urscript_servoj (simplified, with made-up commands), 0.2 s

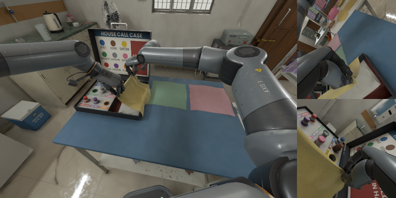R joints 90 47 -87 79 97 -33 -12, 736 -36 133, 25 1 -97, 51 85 14, 0, tips 17 40 122, 24 55 125, 6 52 124, -14 43 56. L joints 101 65 -92 104 138 -51 -71, 549 54 150, 20 -8 -98, 32 95 -1, 0, tips 16 -36 125, 24 -52 125, 6 -49 125, -14 -43 56. Torso joints 563. Base. Head -11 46. Camera 129 -16 519, 68 -14 -72, -20 -98 0
right: servoj([1.5624, 0.8159, -1.5110, 1.3764, 1.6864, -0.5837, -0.2018])
right: rq_move(255)
right: set_thumb([0.017, 0.040, 0.122])
right: set_index([0.024, 0.055, 0.125])
right: set_middle([0.006, 0.052, 0.124])
right: set_ring([-0.014, 0.043, 0.056])
left: servoj([1.7569, 1.1367, -1.6062, 1.8097, 2.4063, -0.8822, -1.2319])
left: rq_move(255)
left: set_thumb([0.016, -0.036, 0.125])
left: set_index([0.024, -0.052, 0.125])
left: set_middle([0.006, -0.049, 0.125])
left: set_ring([-0.014, -0.043, 0.056])
set_torso([0.563])
set_base([0.000, 0.000, 0.0000])
set_head([-0.2000, 0.7991])

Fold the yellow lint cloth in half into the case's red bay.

right: servoj([1.5547, 0.7694, -1.5253, 1.3401, 1.6483, -0.5544, -0.1629])
right: set_thumb([0.019, 0.051, 0.118])
right: set_index([0.023, 0.046, 0.122])
right: set_middle([0.006, 0.046, 0.121])
right: set_ring([-0.013, 0.042, 0.057])
left: servoj([1.7218, 1.1544, -1.6040, 1.8013, 2.3988, -0.8844, -1.2723])
left: set_thumb([0.018, -0.057, 0.117])
left: set_index([0.023, -0.040, 0.121])
left: set_middle([0.006, -0.040, 0.121])
left: set_ring([-0.013, -0.042, 0.056])
set_base([0.000, 0.000, 0.0003])
